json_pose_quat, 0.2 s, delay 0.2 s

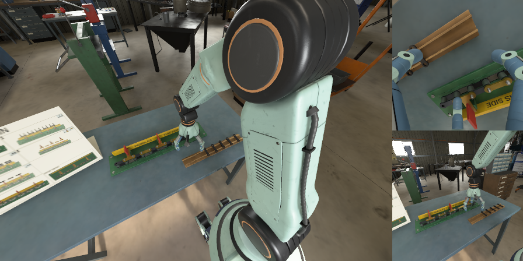R 369 33 81, -7 1 -100, 87 49 -5, 113, tips 0 -66 146, 55 32 147, -56 32 147. Base. Head -28 52. Camera 40 175 643, 54 -29 -79, -47 -88 0
{"arm": {"position": [0.369, 0.033, 0.081], "rotation": [0.034, -0.505, -0.863, 0.012], "gripper": 0.113, "thumb": [0.000, -0.066, 0.146], "index": [0.055, 0.032, 0.147], "middle": [-0.056, 0.032, 0.147]}, "base": [0.000, 0.000, 0.000], "head": [-0.489, 0.907]}

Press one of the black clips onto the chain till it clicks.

{"arm": {"position": [0.339, -0.002, 0.079], "rotation": [0.013, -0.230, -0.973, 0.002], "gripper": 0.084, "thumb": [0.000, -0.055, 0.147], "index": [0.040, 0.023, 0.147], "middle": [-0.040, 0.023, 0.147]}}
